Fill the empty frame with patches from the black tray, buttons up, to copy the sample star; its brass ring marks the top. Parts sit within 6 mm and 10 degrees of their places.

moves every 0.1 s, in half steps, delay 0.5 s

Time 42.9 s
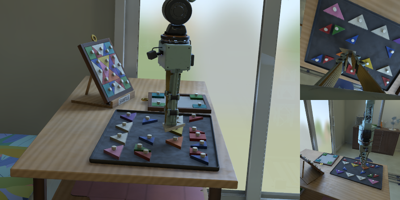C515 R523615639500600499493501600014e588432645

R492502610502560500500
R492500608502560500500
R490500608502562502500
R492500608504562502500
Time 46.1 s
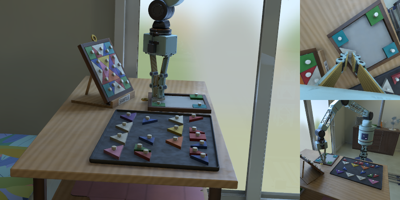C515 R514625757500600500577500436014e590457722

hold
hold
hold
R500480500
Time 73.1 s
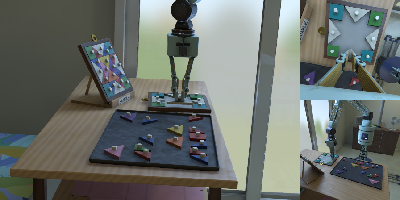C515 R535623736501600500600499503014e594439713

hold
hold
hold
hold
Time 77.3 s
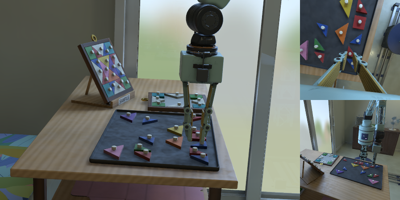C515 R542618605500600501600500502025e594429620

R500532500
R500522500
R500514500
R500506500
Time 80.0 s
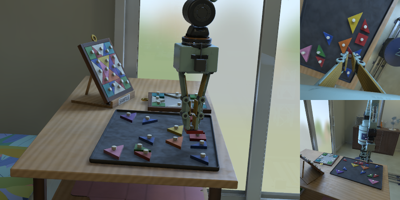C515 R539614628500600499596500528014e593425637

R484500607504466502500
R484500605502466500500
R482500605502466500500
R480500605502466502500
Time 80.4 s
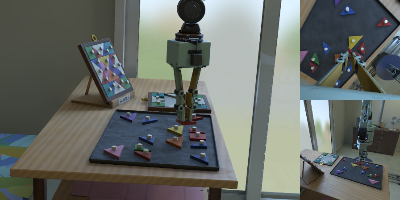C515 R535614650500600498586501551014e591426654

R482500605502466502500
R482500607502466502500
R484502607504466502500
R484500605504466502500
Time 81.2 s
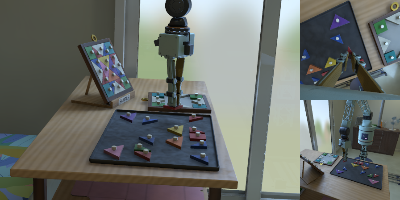C515 R527615696501600499548501588014e590431685

R482500603504466502500
R483504597502470502500
R486508586502472502500
R490514568502478502500
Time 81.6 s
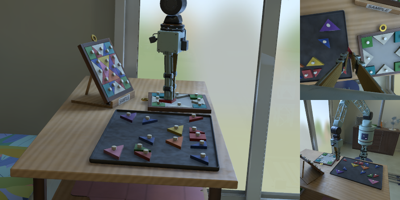C515 R523615719501600499524501597014e591436700

R492516551504484502500
R494516533504490504500
R496510521502494502500
R499506508
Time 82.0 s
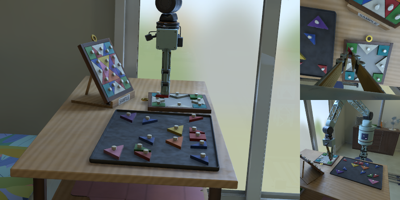C515 R520615740501600498501502600014e592442712

hold
hold
hold
R500512500500498500500
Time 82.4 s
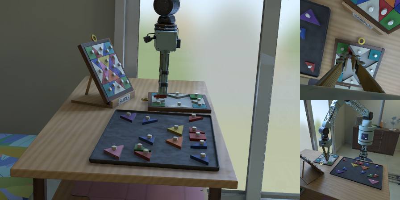C515 R519618748500600500491500600014e592447717

R500522500
R500528500
R500524500
R496516498
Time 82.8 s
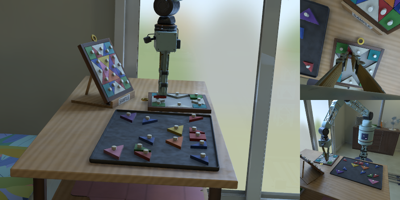C515 R518619748500600500491500600014e592447717

R492512497
R494506497
R498504498500500502511
R500502500
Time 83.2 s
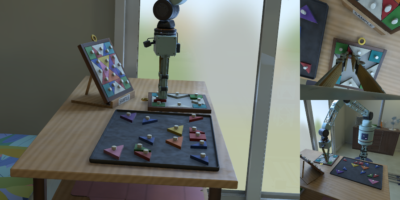C515 R519624748501600500490500600014e591451718

hold
hold
hold
hold
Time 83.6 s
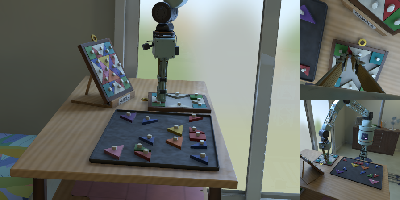C515 R517625748500600500490500600014e590453717

hold
R500480500
R500462498
R500456486
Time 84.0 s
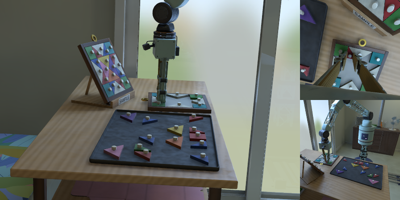C515 R517625748499600500490500600025e590452717

R496464468
R496476444
R493482424
R492490408
R493498400500500498500
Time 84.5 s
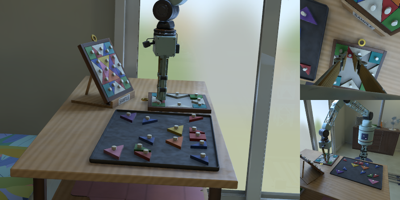C515 R517620747499600500490500600025e591447716

R490500398
R490500396
R490498396
R492500396
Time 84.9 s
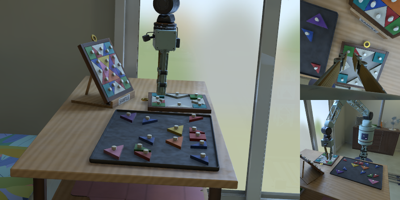C515 R516615734499600500490500600025e590442706

R492502398
R490500398
R490500398
R492500398
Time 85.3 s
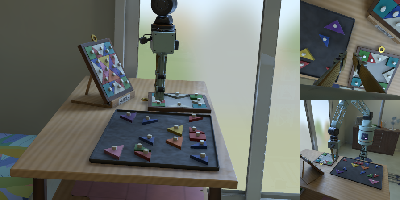C515 R514615712499600501491499600025e587439692

R492500398
R492500398
R490500396
R490502396
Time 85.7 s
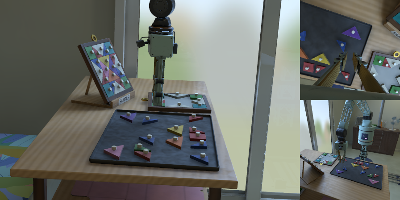C515 R512615690500600501491499600025e585438677

R492500396
R493500400
R491502406
R492506416
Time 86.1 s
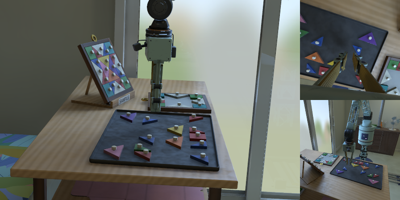C515 R511615668500600501491499600025e584438662

R494510432
R496510450
R496510468
R498508480
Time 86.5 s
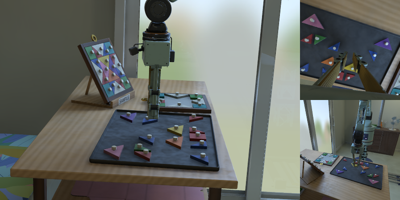C515 R509615646500600501491499600025e584440648

R499504490
hold
hold
hold
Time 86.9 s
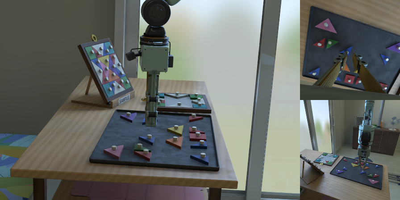C515 R508617633500600501491499600025e583443640

R500516500
R500530500
R500538500
R500532500
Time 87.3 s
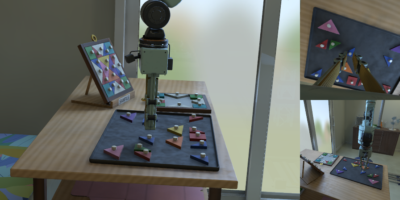C515 R507618631500600500490500600025e583443640

R500522500
R500516500
hold
hold
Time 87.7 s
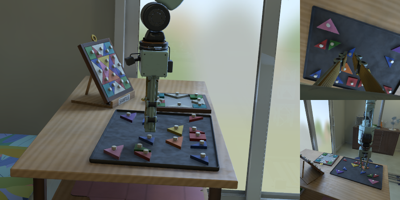C515 R507622631500600500490500600025e581447640

hold
R500500500500500500485
hold
hold
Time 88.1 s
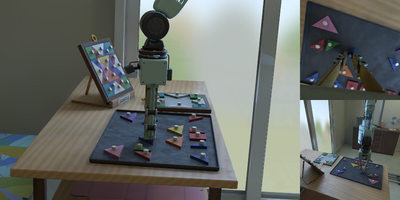C515 R507627631500600500490500600025e580450640

hold
hold
hold
R500500500500500500495
hold
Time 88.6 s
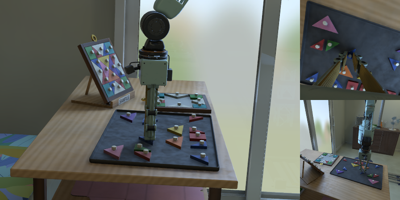C515 R507627631500600500491500600016e580450640

hold
R500478500
R500456502
R502446516
R504458534
R505470560
R505480580500498498500
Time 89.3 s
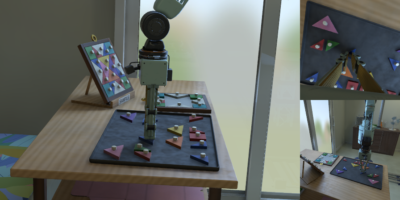C515 R507626631500600500491500600014e581448640

R507492596
R510498606500498498500
R509500610502498500500
R509500610502498500500
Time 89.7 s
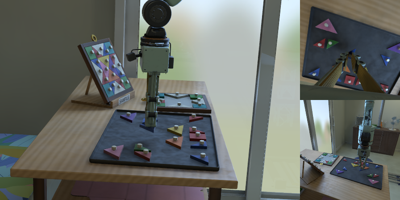C515 R508616638499600500490500600014e584440645

R509500610502498500500
R509502610502498500500
R509502610502498500500
R509500610504498500500
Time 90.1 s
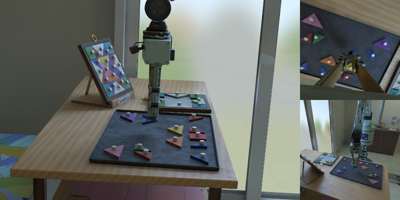C515 R510615660500600499489501599014e584438660

R509500610504498500500
R509500610502498500500
R509500610502498500500
R509500610502498500500
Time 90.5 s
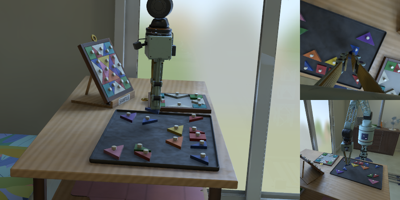C515 R511615683500600499487501599014e585438676

R508500608
R508500608502498502500
R510498610502496502500
R509500610
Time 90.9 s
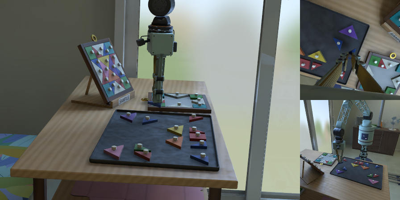C515 R513615707500600499485501599014e587440691

R509500610504498500500
R508502608504498500500
R507504600
R506508590502498502500
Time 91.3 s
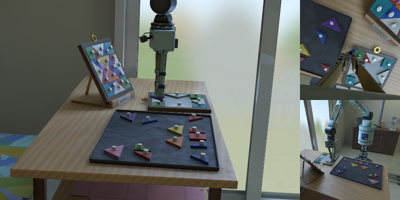C515 R515615731500600499483501599014e590442706

R506514572
R506516554
R502514534
R500512520
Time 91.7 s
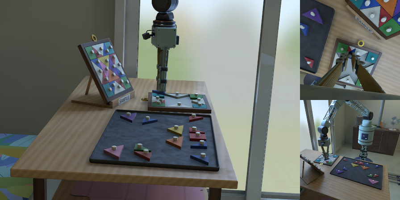C515 R517615753501600499482501598014e593447720

R501508508
R500502502
hold
hold
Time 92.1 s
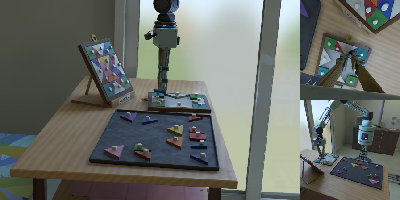C515 R518618766500600499481501598014e595452728

R500512498
R500522498
R500528500
R498524500
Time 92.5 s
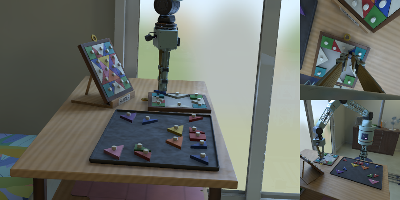C515 R518619767500600500481500598014e595453728

R496516502
R492514503
hold
R498504500500498500511
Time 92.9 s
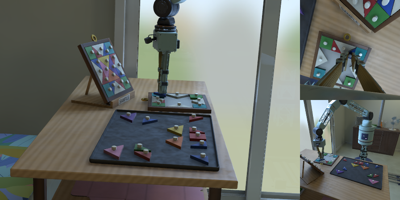C515 R518623767500600500481500598014e594456728

hold
hold
hold
R500500500
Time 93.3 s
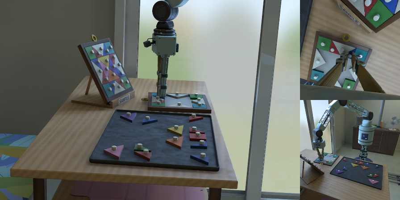C515 R517626767500600500481500598014e593459729

hold
hold
hold
R500480500
R500462498
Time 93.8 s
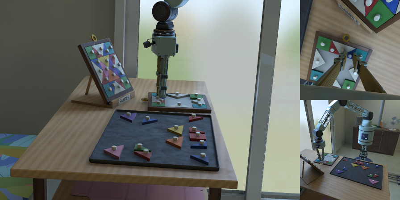C515 R517626767500600500480500598025e593459729

R504454483
R508466467
R514474442
R521480423
R526490406
R526498396
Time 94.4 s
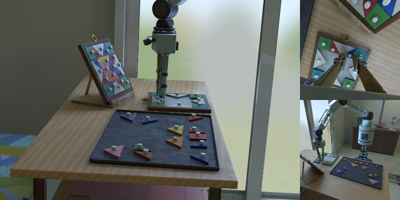C515 R517620767499600500480500598025e594453727

R526500394
R528500394
R528500394
R528500392
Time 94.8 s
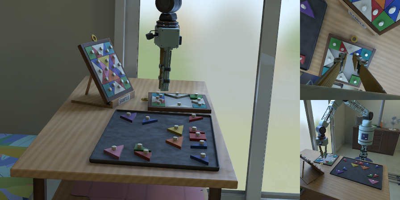C515 R521615753499600500480500598025e595443718

R526500394
R528500394
R526500394
R526498394
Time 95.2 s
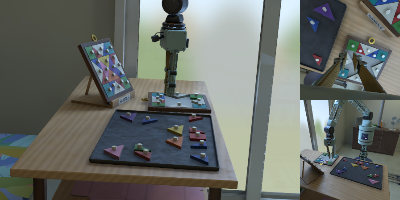C515 R527615731499600501480499598025e593435705

R528500394
R528502394
R526500394
R526500396
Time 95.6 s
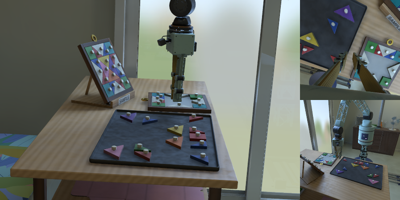C515 R533615708499600501480499598025e593429690

R525504403
R522506413
R516510430
R514510448
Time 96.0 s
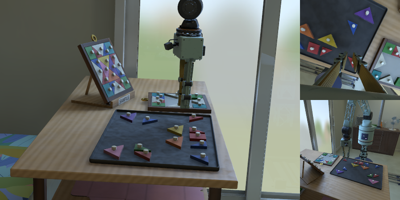C515 R538615685499600501480499598025e592425675

R508510467
R506508479
hold
hold
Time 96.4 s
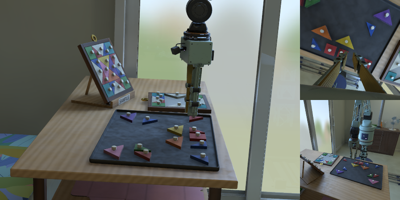C515 R544616665499600501480499598025e592424661

hold
hold
R500516498
R500532498
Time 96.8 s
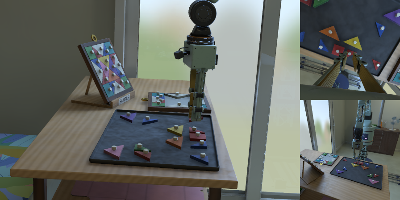C515 R545618658500600500480500598025e591425658

R498538500
R498530500
R500522500
R500516500
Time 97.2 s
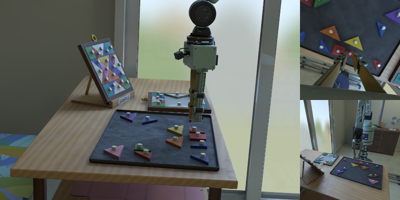C515 R545618658500600500480500598025e591425658

hold
R500500500
hold
R500500500500500500485
